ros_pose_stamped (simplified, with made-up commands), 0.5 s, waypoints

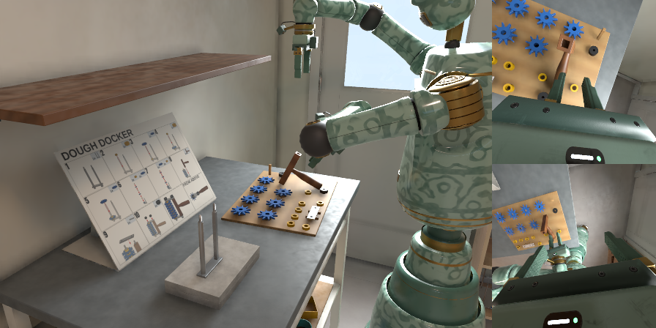R 495 -121 361, 0 0 -100, 0 -100 0, 110. L 418 2 89, 59 10 -80, 14 -99 -1, 32. Base. Camera 179 1216 552, 34 -87 -36, -93 -36 -1
right_pose: {position: {x: 0.4954, y: -0.1207, z: 0.3610}, orientation: {x: -1.000, y: 0.000, z: 0.001, w: 0.000}}
right_gripper: {position: 0.1100}
left_pose: {position: {x: 0.4180, y: 0.0022, z: 0.0892}, orientation: {x: -0.947, y: -0.066, z: -0.314, w: 0.030}}
left_gripper: {position: 0.0324}
base: {forward: 0.0000, left: 0.0000, turn_left: 0.000}

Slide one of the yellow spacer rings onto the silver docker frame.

right_pose: {position: {x: 0.4952, y: -0.1202, z: 0.3611}, orientation: {x: -1.000, y: 0.000, z: 0.000, w: 0.000}}
left_pose: {position: {x: 0.4171, y: -0.0065, z: 0.0641}, orientation: {x: -0.939, y: 0.034, z: -0.343, w: -0.005}}
base: {forward: 0.0002, left: -0.0002, turn_left: 0.000}
